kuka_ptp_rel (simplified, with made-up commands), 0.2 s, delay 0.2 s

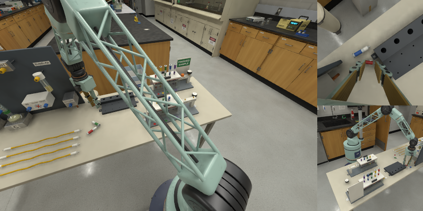R joints -18 49 86 0 45 -108, 869 270 26, 0 0 -100, -81 -59 0, 39. Torso joints 11. Base. Camera 51 170 682, 61 -35 -71, -50 -87 0

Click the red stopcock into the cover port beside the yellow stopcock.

GRIP(27.8)
